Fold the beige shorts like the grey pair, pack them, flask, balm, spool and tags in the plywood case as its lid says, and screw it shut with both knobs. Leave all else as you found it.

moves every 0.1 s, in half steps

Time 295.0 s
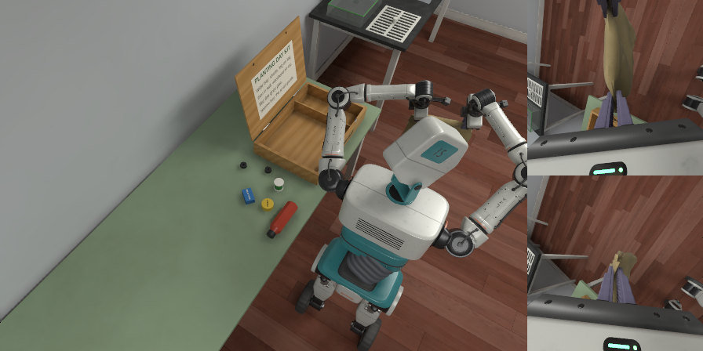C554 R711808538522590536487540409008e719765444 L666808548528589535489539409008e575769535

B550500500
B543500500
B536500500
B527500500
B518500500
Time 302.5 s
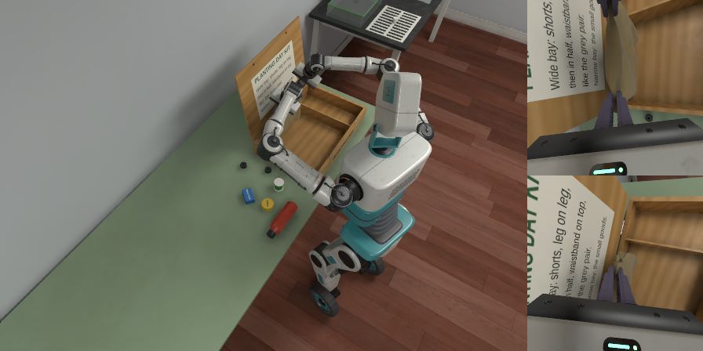C554 R541842624473590534580540456008e633783591 L515842584477589538582540458008e507786487

R507542497 L507542495
R514540492 L513538490e497504497
R519536488 L519536488e497504497
R522532486 L522532486
R524530485 L524530485
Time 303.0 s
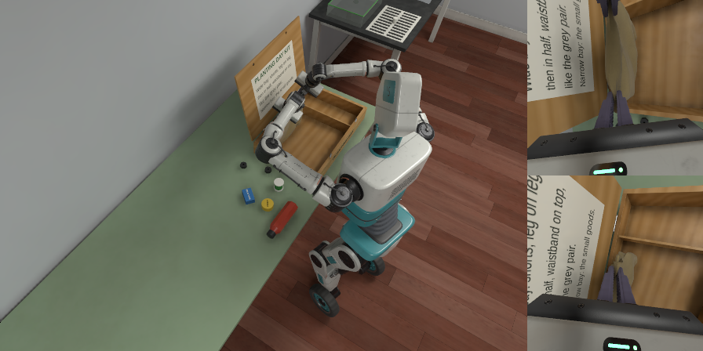C554 R545853622473590534580541456008e638786594 L519853582476589539582540458008e506789487

R528526484e525496507 L527526482
R531524480 L531524480
R533520480 L532520478
R533516480 L532518478
R527512482 L527512482
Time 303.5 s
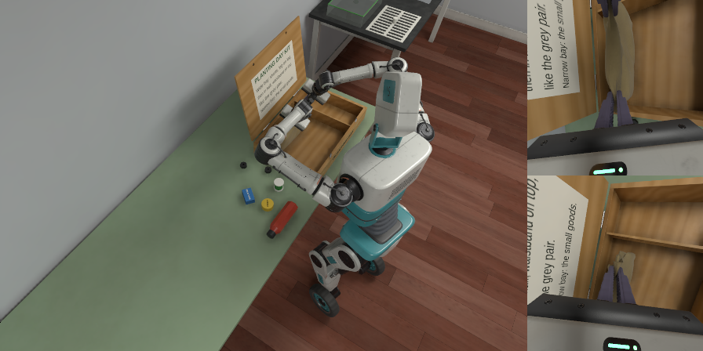C554 R552859617473590534580541456008e645785596 L527859577476589539582540458008e505790487

R520508487 L520508487
R510504493 L510504493
R504500498
hold
hold
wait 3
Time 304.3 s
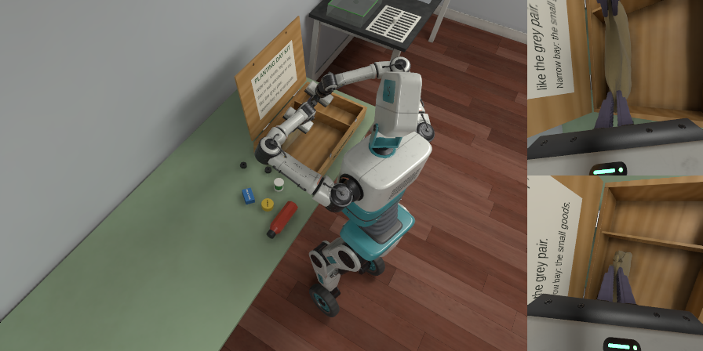C554 R556861614473590534580540456008e648785597 L530861575477589539582540458008e505790487

R508506494 L508506494
R517512488 L517512488
R524518485 L525518483
R531524480 L531524480
R534530479 L534530479
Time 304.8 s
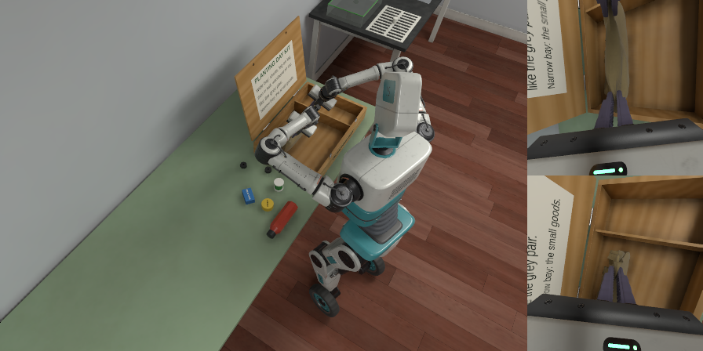C554 R561865611473590534580541456008e652786598 L535865572476589539582540458008e505791488

R536532478 L536532478
R536534478e521506504 L534532479
R534534479e519504503 L534534477
R533534480 L534538477
R533538480499500498500 L533538480
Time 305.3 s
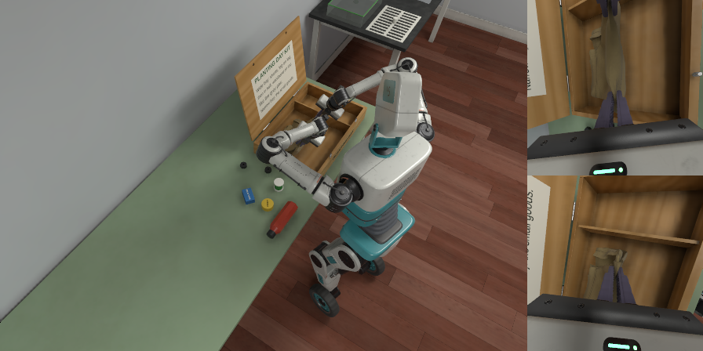C554 R569873606473590534580541456008e658788599 L544873566476589539582540458008e507795491

R531540480 L531540480499500498500e509512516
R529540481497500499500 L531540480
R527540482497500497500 L527538482499500498500
R523538483e508534508 L524536485499500498500
R520536487e512538508 L520536487
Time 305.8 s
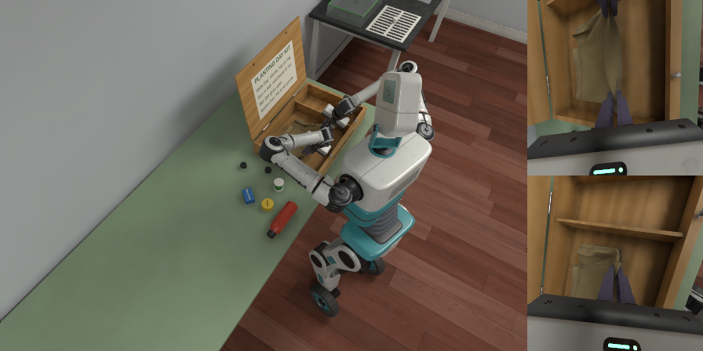C554 R578886600474591532581539455008e661795601 L553885561478590538582539458008e509800496

R518532490e511536506 L517532488
R513528490e509536505 L515530489
R512528493e511530504 L512528493
R512526493e503526501 L510526493
R508522494e503524501 L507520495
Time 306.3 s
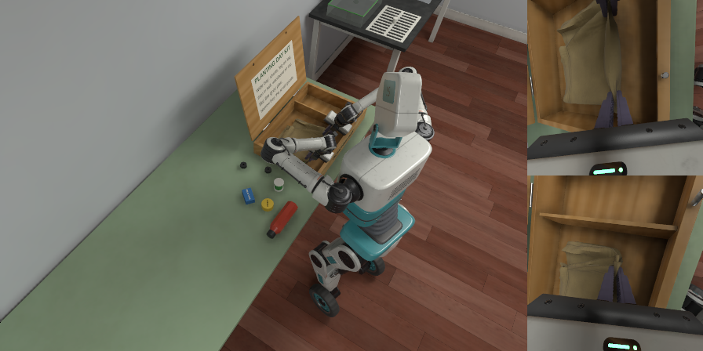C554 R582894598475591532581538455008e664804602 L557894558478590538582538458008e511805499

R505516496e505520502 L505516496
R504512498e504522500 L504512498
L502506499
hold
hold
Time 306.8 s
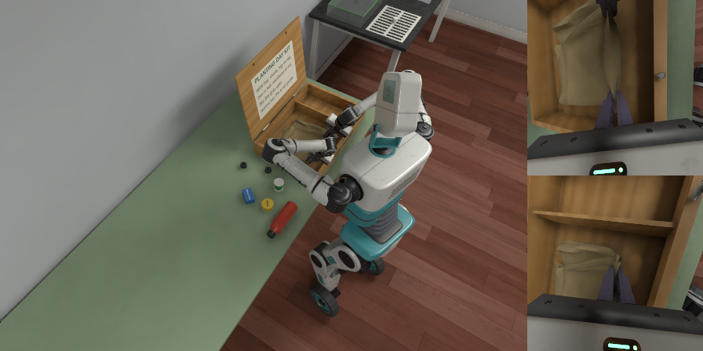C554 R583897597474591532581539455008e665808602 L558897558478590538582538458008e511807500

hold
hold
R500502500500500500526 L500500500500500500526
hold
hold
hold
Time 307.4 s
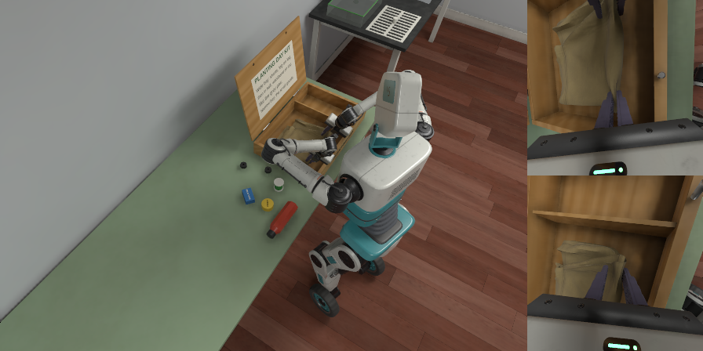C554 R583897597474591532581539455034e665808602 L558896558478590538582538458008e511807500

hold
hold
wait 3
R504494498 L501496497
R507486495499500498500 L507488495499500498500
R510480493 L510480493
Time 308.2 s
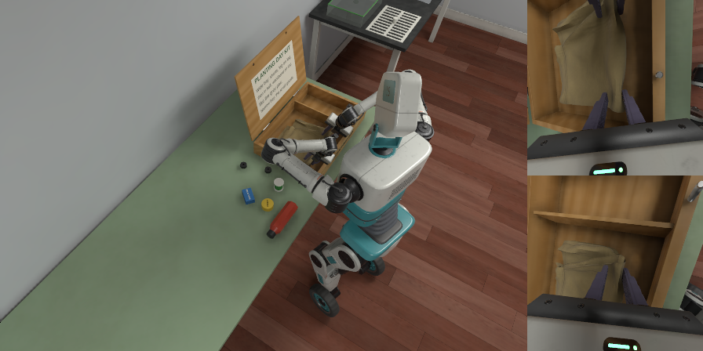C554 R584895597475591532581538455034e665807602 L558895557478590538582538458034e511806500

R512476493499500498500 L510476493
R512470493 L512472493497500499500
R511468491499500498500 L512470493497500497500
R509468492498500496500 L508468494
R507468497498502496500 L507468495499502498500
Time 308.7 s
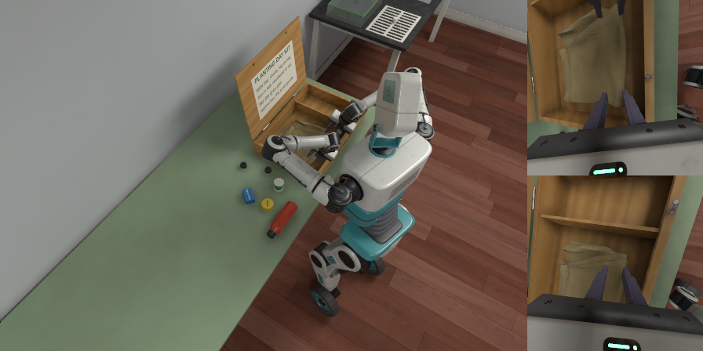C554 R587888595476592532581537455034e669804602 L561888555480591537583536457034e511802499

R506466498e507476497 L505466496499502498500
R504466498499500498500 L502466499498500496500
R500464500498500494500 L500464500496500495500
R496460502495502493500 L498462501495502493500
R495458504494502492500 L495460504495502493500
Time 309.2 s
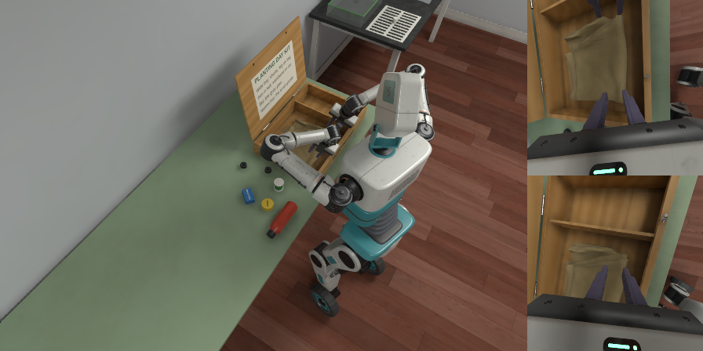C554 R587877594480593529582532453034e669798601 L562877555484592535584531455034e509797495

R493458505494502492500 L494458507495502493500
R491462504495502493500 L493462505495502493500e489480481
R491466504497498493503 L491466504497500493500e492482482
R491472504497488493500 L486468504497494493500
R490478502499478492506 L483474501495486493500
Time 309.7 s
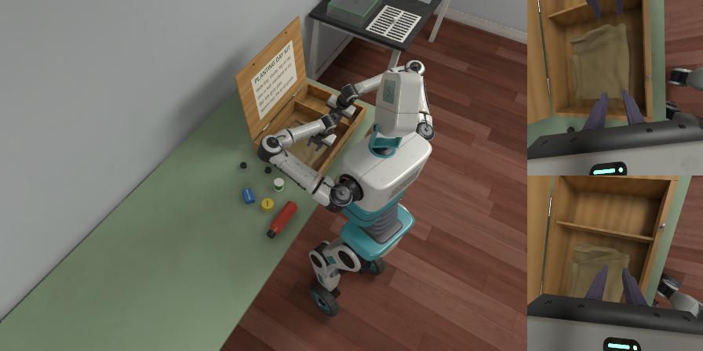C554 R585867595486596525586524455034e666793600 L559867556490595531586524455034e507792490

R487482501499472492500 L478476499495480493500
R486484497499468492509 L473476492497478493500
R485484496499466492500 L463478485497476493500
R482484493499466492503 L455478482497478493500
R478486490499466492500e479486496 L449478476497478493500
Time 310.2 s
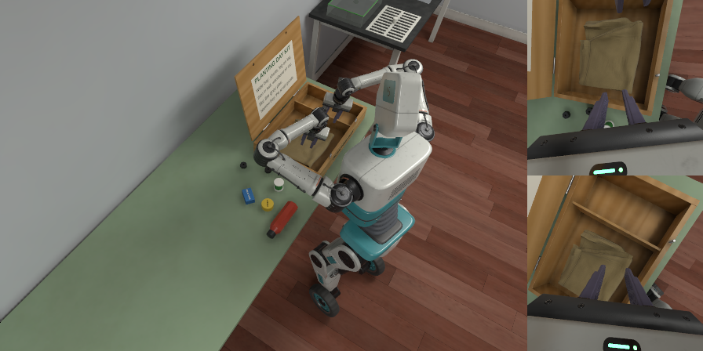C554 R582862595487597520596517479046e662791600 L552861554491596526594516471034e503790483

R477488488499466492503 L442480472495476493500
R477488486499466492500 L436482469495476493500
R476488484497466493504 L431482466497478493500
R473490483497466493500 L425484462497478493500
R472490480499466492503 L419486459495476493500e482502432
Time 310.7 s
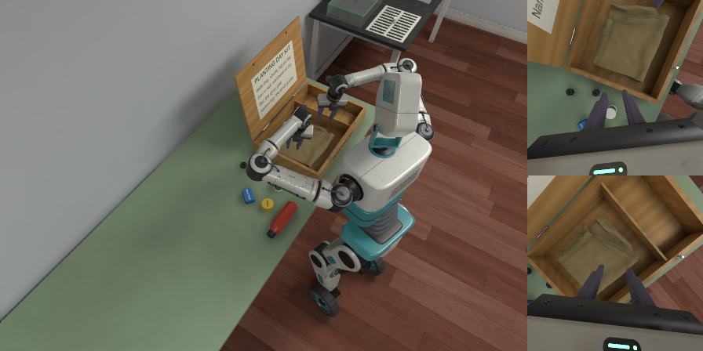C554 R575859591489598514599509512053e654789599 L534855545493598521599508492034e496792467

R471492478499466492500 L415488454495476493500e484504428
R469494478499466492500 L411490451495478493500e487510429
R468496477499468492500 L410492454495480493500
R471498478499470494504 L416494456496480495500
R478500483498476496500 L431498462497484497500
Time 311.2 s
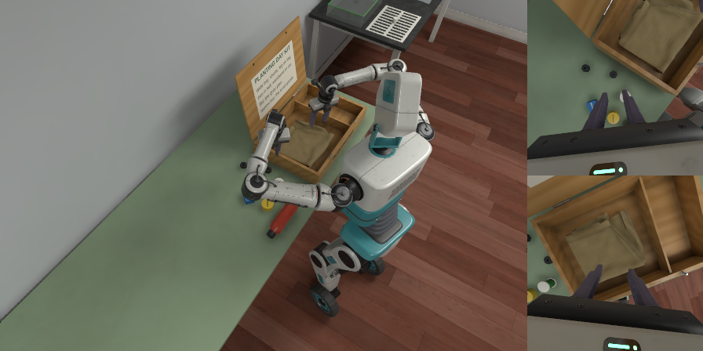C554 R566857584494599510589501546060e643788597 L508852531497599516599501515034e493795448

R484500487498484496500 L451500473498490496500
R491500493499492498500 L475500487499494498500
hold
L500500500
hold
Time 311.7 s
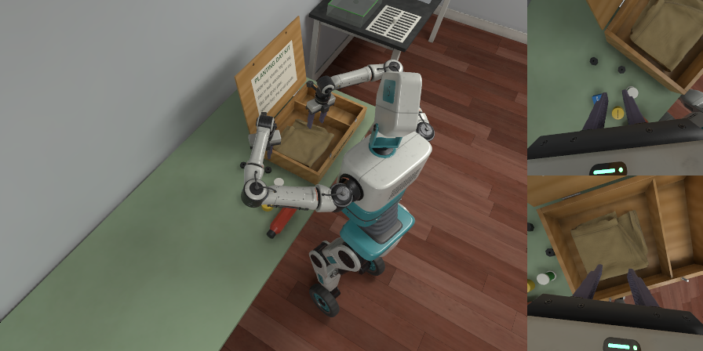C554 R563857582495599509585500552060e640789596 L501852527498599515598499520034e493796443

R499500498500498500500
R497500493500492500500 L495498498500498500500
R493502483500486500504 L491498493500496500500
R487504475500480500500 L484496487500492500500
R484506468499474498507 L478496483500490500500
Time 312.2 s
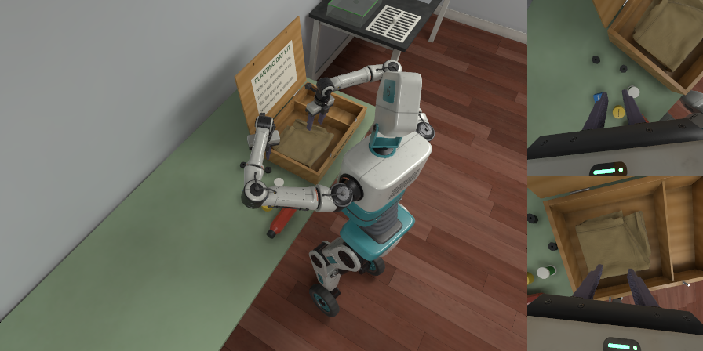C554 R562857579494599508579500561060e638789595 L499852526497599515597499524034e493796442

R482506462499468498500 L474496481500488500500
R481506460499466498505 L475496478498488501500
R480506459500464500500 L475496478499488503500
R480506459500464500500 L474496481501488502500
R480506459499466498500 L473496479500488500500
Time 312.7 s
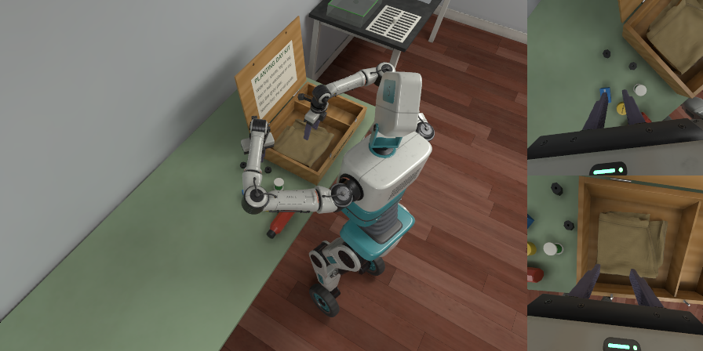C554 R557859568493600506555499583070e631790593 L492851520495599514594500535034e493797436

R479508461499466498505 L473496479500488500500
R479508461500464500500 L473496479500488500500
R480506459500466500503 L474494481500488500500
R480506459499466498500 L474494481498488501500
R480506459497464499503 L473496479498488501500e504496485
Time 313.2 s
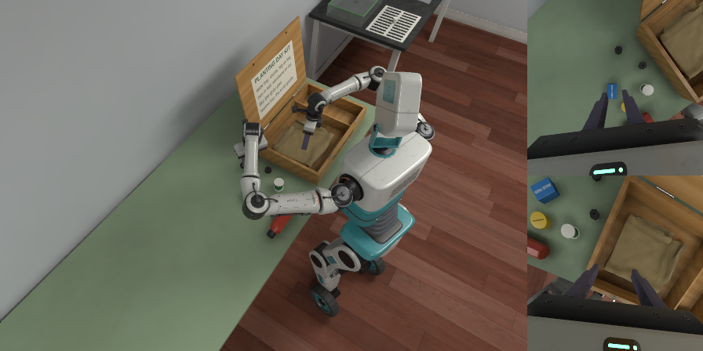C554 R551861557493600503524498597078e622792589 L485849514493599513589500545034e494798432

R481506460498466501500 L473496479500488500500
R481506460500466500503 L475496478500488500500
R480506459499466498500 L475496478500488500500
R478506459499466498500 L474496481500488500500
R480506459500464500500 L474496481500488500500
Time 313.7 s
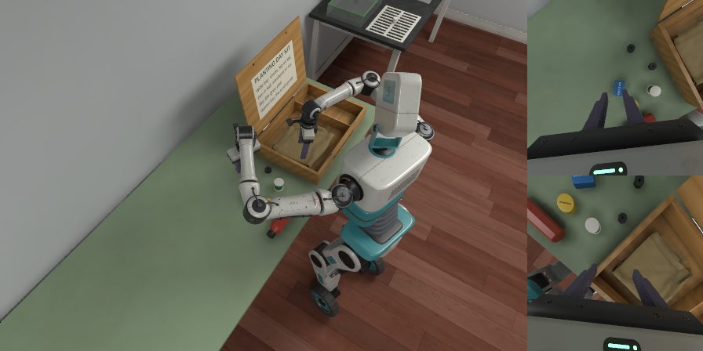C554 R546863546494600500494499600084e614795584 L478848509492599512584500554034e495799428

R481506460500466500505 L473496479499488503500
R482506462499468498500 L476496480499490503500
R483506466499470498500 L478496483500490500500
R486504473500476500500 L481496486500492500500
R489504481498484501500 L489498490500494500500
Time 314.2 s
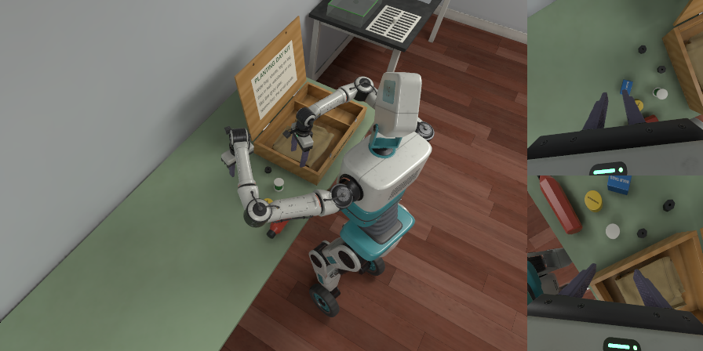C554 R541864536495600498463500593089e607797577 L472847503490599511578500563034e496800425

R495502489498492501500 L496498495
L497500499
hold
hold
hold
B500500508
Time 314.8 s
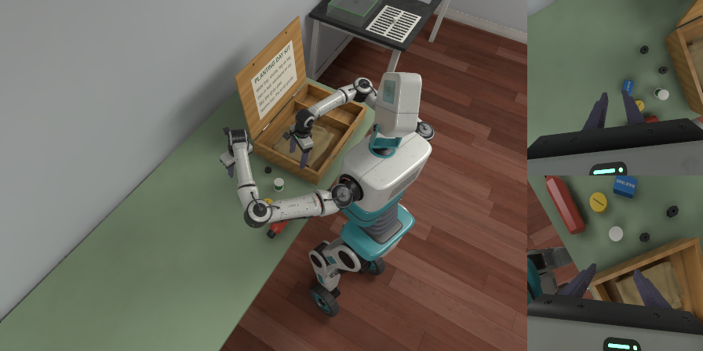C554 R540865534495600497458500591089e606797577 L471847502490599511576501564034e496800425

B500500521
B500500535
L500500496 B500500547
R499500498 B500500558
L499500498500498500500 B500500565
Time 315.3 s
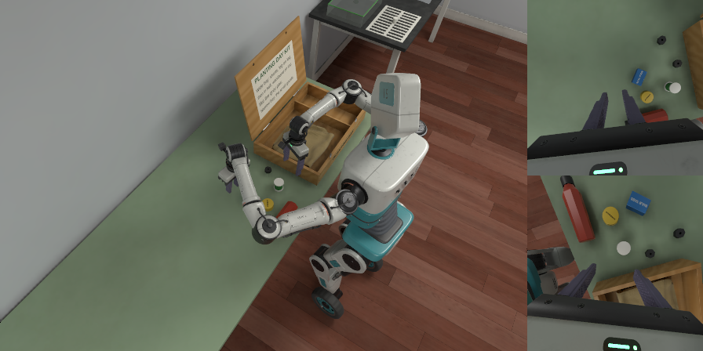C554 R532865521496600497446500584089e591797573 L469847479488599509566501575034e505800406

R499500498 L499500498 B500500569
B500500570
R500500500500498500500 B500500568
B500500562
B500500554
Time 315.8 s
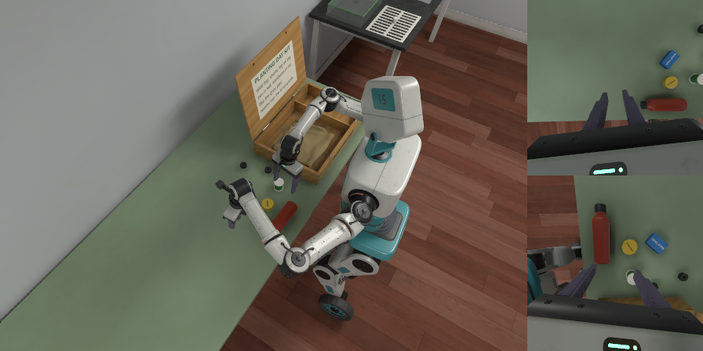C554 R524865495497600496425500566089e567797561 L473847439486599506544500590034e528800378

B500500543
L499500503 B500500530
R501500502 B500500516
R500500504500502500500 L500500504
hold
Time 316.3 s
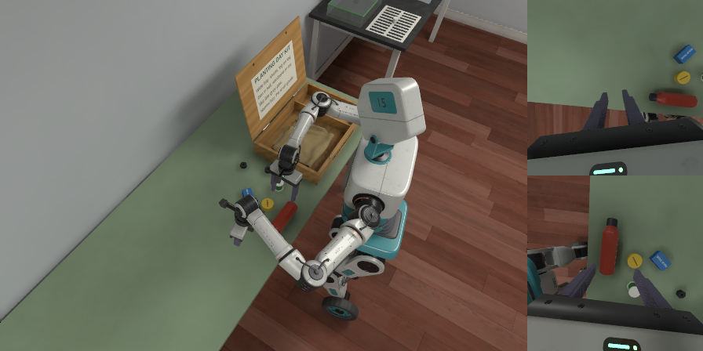C554 R523865486497600496419500559089e559797555 L478847424486599505534500594034e538800369

L501500502500502500500
hold
L499500498500500500500
hold
hold
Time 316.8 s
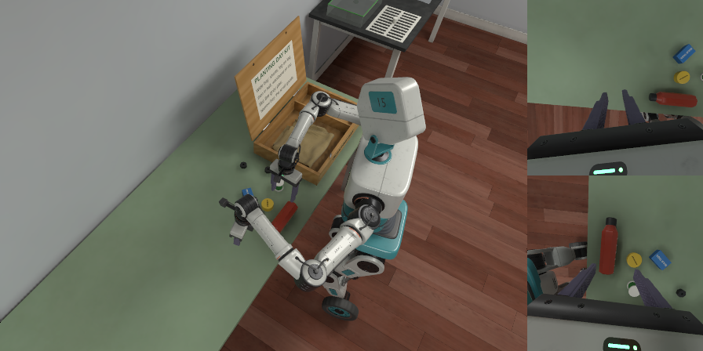C554 R523865486497600496419500559089e559797555 L478847424486599505535501594034e538800369

hold
R502508495
R502516488
R503524481502498499500
R504528479504498498497
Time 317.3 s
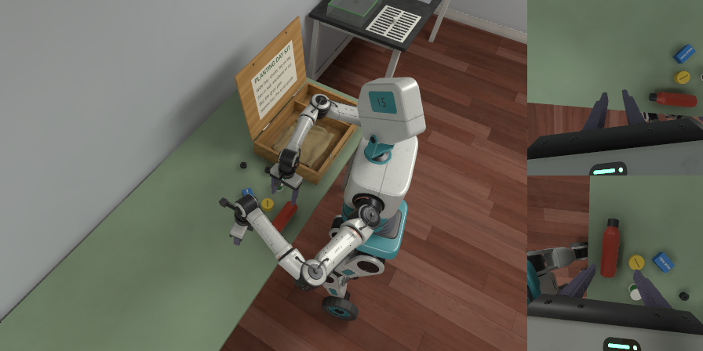C554 R523869483498600497419500558089e559799553 L478847424486599505535501594034e538800369

R503534477504498498500
R503538477502498499500
R505540481502498499500
R502540484502498499496
R501542487502498499500
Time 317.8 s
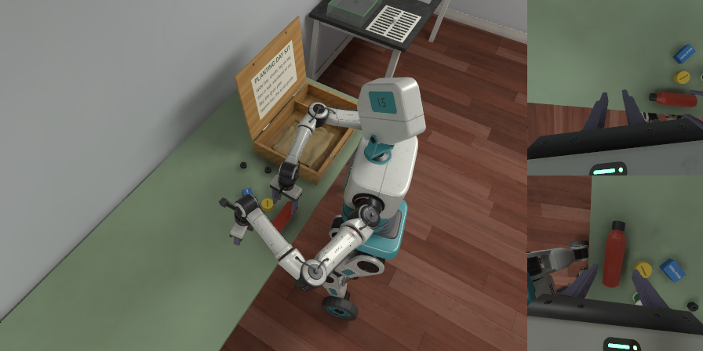C554 R524880478499600499418500557082e557804546 L478847424486599505535501594034e538800369

R502542490502498499500
R502542495
R500544496
R500544496
R499544498
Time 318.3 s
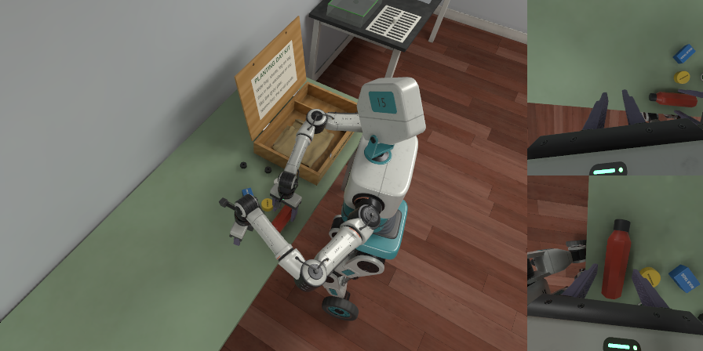C554 R524892476500600500417500556082e556810543 L478847424486599505535501594034e538800369

R499544498
R500540500
R499532498
R500524500
R500512500
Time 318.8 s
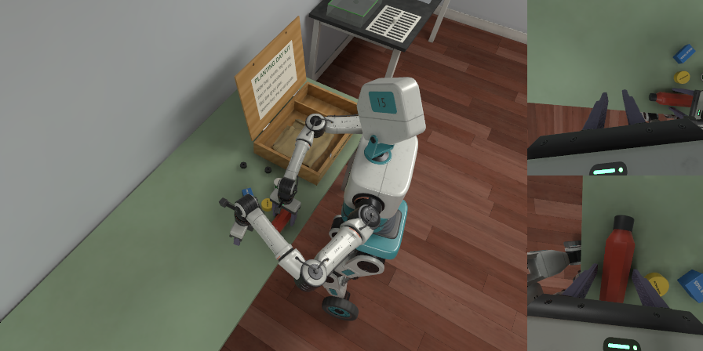C554 R524901476500600500417500556082e556816542 L478847424486599505535501594034e538800369

R500502500500500500500
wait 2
R500500500500500500460
R500500500500500500460
R500500500500500500460
R500500500500500500460
R499500498500500500460
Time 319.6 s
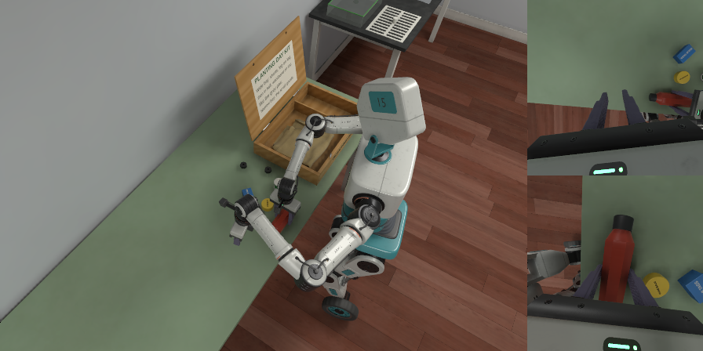C554 R524901476500600500417500556059e556816542 L478847424486599505535501594034e538800369

R500500500500500500490
R500500500500500500490
R500500500500500500490
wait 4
R500492500
R500484500
R499476503
R499472503500502500500
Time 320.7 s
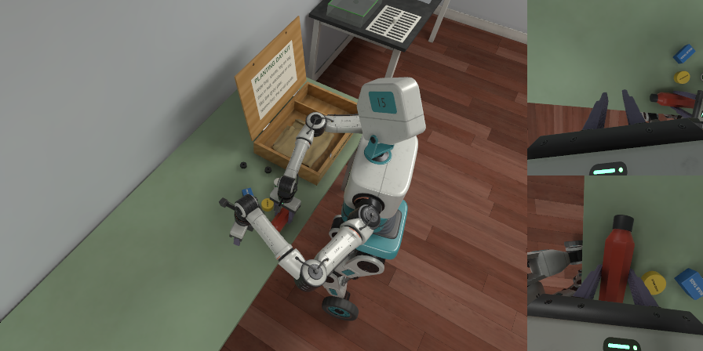C554 R524897476500600500418500557059e556814542 L478847424486599505535501594034e538800369

R502466504
R502464506
R501464508499502498500
R499466509
R501466508
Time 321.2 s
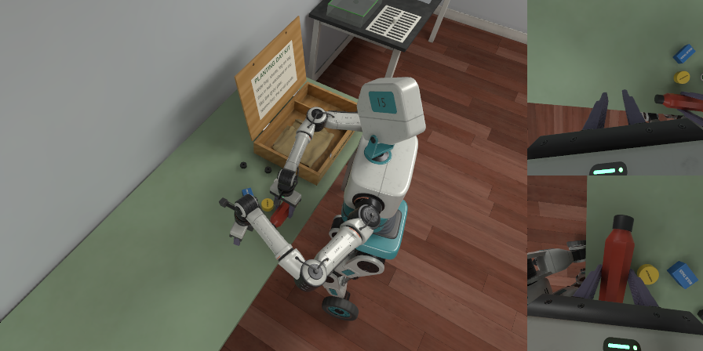C554 R524888478500600500418501558059e556809545 L478847424486599505535501594034e538800369

R502468510500502500500
R503466516500506500500
R502466521500512500500
R504464531500516500500
R507462543500518500500
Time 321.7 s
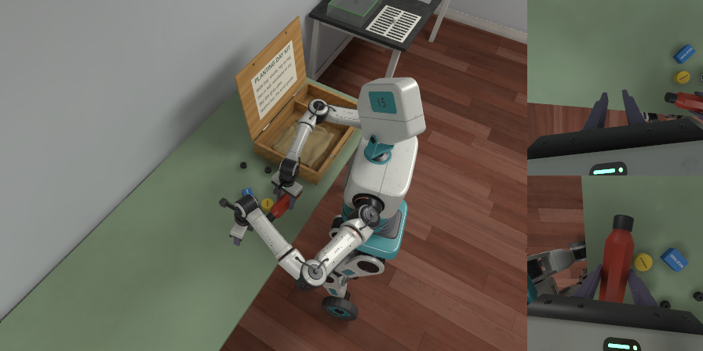C554 R525878484500600499425500566059e557804551 L478847424486599505535501594034e538800369

R509462553500518500500
R512462562502518499500
R514464568502518499500
R516468572499518498500
R517474575499518498500
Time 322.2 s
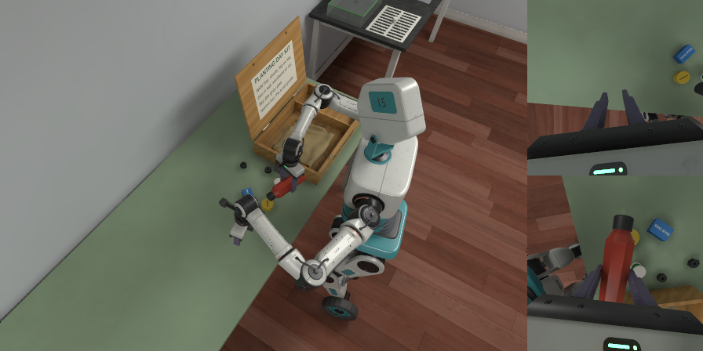C554 R529869500500600499436500577059e563798568 L478847424486599505535500594034e538800369

R516478578502518499500
R517484575502520499500
R519492575502520499500
R520496576500522500500
R521496580500522500500
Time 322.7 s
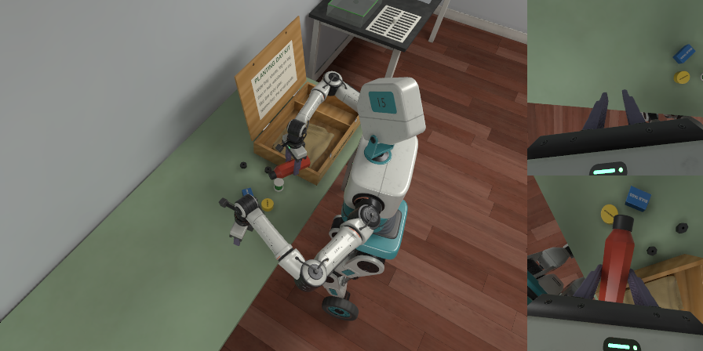C554 R534866524499600499454500589059e574796586 L478847424486599505535500594034e538800369

R524496586501522497500
R523498590501522497500e562496558
R524498592500522500500
R527496593500522500500
R528498597502524499500
